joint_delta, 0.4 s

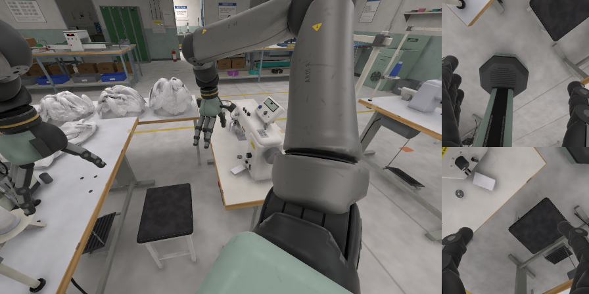R joints -15 139 2 98 -70 40 16, 437 -527 1056, -9 -8 -99, -11 99 -7, 105, tips 0 -63 146, 23 102 129, 0 60 147, -23 102 129. L joints 134 -16 -124 60 -74 59 -109, 553 -90 1105, 0 0 -100, 0 -100 0, 126, tips 0 76 145, 23 -74 147, 0 -74 147, -23 -74 147. Torso joints 665. Camera 103 -75 1406, 45 -66 -60, -82 -57 0

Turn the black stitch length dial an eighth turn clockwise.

R406529481466486462377474t500511500i500500500m500482499r500500500 L499500502501500498501500 T501
